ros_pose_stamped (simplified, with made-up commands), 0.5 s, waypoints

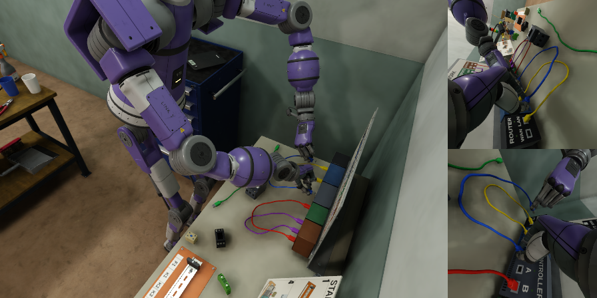R 517 93 733, 58 2 -82, 0 100 3, 1, tips 14 35 124, 16 58 125, 7 45 62, -10 43 56. L 472 220 760, 57 -2 -82, 0 100 -3, 2, tips 16 -35 124, 17 -57 126, 7 -45 63, -10 -43 55. Base. Camera 562 -591 1526, -36 62 -70, 85 52 2
right_pose: {position: {x: 0.5172, y: 0.0932, z: 0.7325}, orientation: {x: 0.005, y: 0.953, z: 0.013, w: 0.303}}
right_gripper: {position: 0.0012}
right_thumb: {thumb_x: 0.0136, thumb_y: 0.0355, thumb_z: 0.1240}
right_index: {index_x: 0.0158, index_y: 0.0583, index_z: 0.1254}
right_middle: {middle_x: 0.0069, middle_y: 0.0450, middle_z: 0.0621}
right_ring: {ring_x: -0.0099, ring_y: 0.0427, ring_z: 0.0556}
left_pose: {position: {x: 0.4716, y: 0.2205, z: 0.7602}, orientation: {x: -0.002, y: 0.954, z: -0.013, w: 0.300}}
left_gripper: {position: 0.0016}
left_thumb: {thumb_x: 0.0157, thumb_y: -0.0346, thumb_z: 0.1239}
left_index: {index_x: 0.0175, index_y: -0.0574, index_z: 0.1256}
left_middle: {middle_x: 0.0069, middle_y: -0.0450, middle_z: 0.0628}
left_ring: {ring_x: -0.0099, ring_y: -0.0432, ring_z: 0.0555}
base: {forward: 0.0000, left: 0.0000, turn_left: 0.000}

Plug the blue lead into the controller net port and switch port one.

right_pose: {position: {x: 0.5236, y: 0.0915, z: 0.7300}, orientation: {x: 0.008, y: 0.953, z: 0.020, w: 0.303}}
right_gripper: {position: 0.0000}
right_thumb: {thumb_x: 0.0165, thumb_y: 0.0475, thumb_z: 0.1200}
right_index: {index_x: 0.0181, index_y: 0.0453, index_z: 0.1209}
right_middle: {middle_x: 0.0069, middle_y: 0.0451, middle_z: 0.0621}
right_ring: {ring_x: -0.0099, ring_y: 0.0428, ring_z: 0.0556}
left_pose: {position: {x: 0.4716, y: 0.2205, z: 0.7603}, orientation: {x: -0.002, y: 0.954, z: -0.013, w: 0.300}}
left_gripper: {position: 0.0000}
left_thumb: {thumb_x: 0.0175, thumb_y: -0.0467, thumb_z: 0.1199}
left_index: {index_x: 0.0188, index_y: -0.0436, index_z: 0.1205}
left_ring: {ring_x: -0.0099, ring_y: -0.0432, ring_z: 0.0554}
base: {forward: 0.0002, left: 0.0000, turn_left: 0.000}
